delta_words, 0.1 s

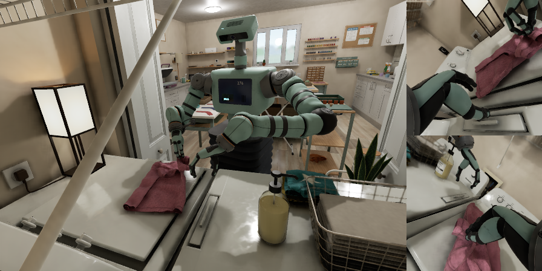R -114 375 766, 15 97 -19, -10 -18 -98, 0, tips 11 31 105, 18 38 104, 2 40 106. L -17 353 580, -16 99 -3, 97 17 17, 53, tips 13 -7 104, 18 -72 105, 4 -72 105. Base. Camera 470, -2 35 94, 100 6 0

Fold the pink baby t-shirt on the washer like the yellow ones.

R left 16 down 1 away 2 cw 1 tipright 3t503515495i499493497m502494497 L right 0t500500500i500500500m500500500 B500500500
